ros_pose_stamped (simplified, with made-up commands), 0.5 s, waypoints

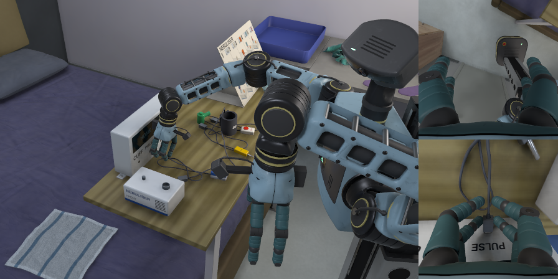R 598 -312 50, 12 2 -99, 36 93 6, 9, tips 19 -12 131, 19 13 131, -19 15 132, -19 -15 132. L 321 349 437, 0 0 -100, 0 -100 0, 112, tips 19 66 131, 19 -66 131, -19 -66 131, -19 66 131. Base. Camera 404 812 932, 2 -81 -58, -100 -6 4
right_pose: {position: {x: 0.5984, y: -0.3122, z: 0.0502}, orientation: {x: 0.184, y: 0.981, z: 0.021, w: 0.059}}
right_gripper: {position: 0.0093}
right_thumb: {thumb_x: 0.0187, thumb_y: -0.0125, thumb_z: 0.1308}
right_index: {index_x: 0.0186, index_y: 0.0130, index_z: 0.1307}
right_middle: {middle_x: -0.0186, middle_y: 0.0154, middle_z: 0.1317}
right_ring: {ring_x: -0.0186, ring_y: -0.0153, ring_z: 0.1317}
left_pose: {position: {x: 0.3211, y: 0.3490, z: 0.4368}, orientation: {x: 1.000, y: 0.000, z: -0.001, w: 0.000}}
left_gripper: {position: 0.1117}
left_thumb: {thumb_x: 0.0186, thumb_y: 0.0661, thumb_z: 0.1311}
left_index: {index_x: 0.0186, index_y: -0.0661, index_z: 0.1310}
left_middle: {middle_x: -0.0186, middle_y: -0.0661, middle_z: 0.1310}
left_ring: {ring_x: -0.0186, ring_y: 0.0661, ring_z: 0.1310}
base: {forward: 0.0000, left: 0.0000, turn_left: 0.000}

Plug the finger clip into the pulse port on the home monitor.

right_pose: {position: {x: 0.6002, y: -0.3124, z: 0.0508}, orientation: {x: 0.184, y: 0.981, z: 0.021, w: 0.060}}
right_gripper: {position: 0.0000}
right_thumb: {thumb_x: 0.0188, thumb_y: -0.0039, thumb_z: 0.1310}
right_index: {index_x: 0.0186, index_y: 0.0050, index_z: 0.1310}
right_middle: {middle_x: -0.0186, middle_y: 0.0134, middle_z: 0.1307}
right_ring: {ring_x: -0.0186, ring_y: -0.0145, ring_z: 0.1308}
left_pose: {position: {x: 0.3217, y: 0.3490, z: 0.4366}, orientation: {x: 1.000, y: 0.000, z: 0.000, w: 0.000}}
